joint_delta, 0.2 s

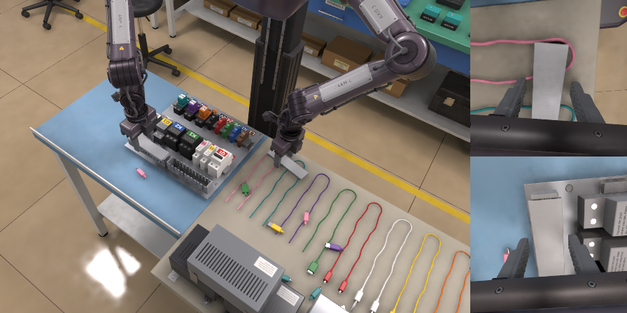R joints 75 17 -107 62 -64 -3 46, 539 -115 856, 0 0 -100, -100 0 0, 50. L joints 71 61 -125 112 -43 -26 -147, 296 271 814, 0 0 -100, -98 18 0, 57. Torso joints 848. Base. Camera 1030 537 1813, -51 -32 -80, -57 82 4

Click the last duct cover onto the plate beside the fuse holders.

R500500500499500500500500 L500500501500499501500460 B500500500
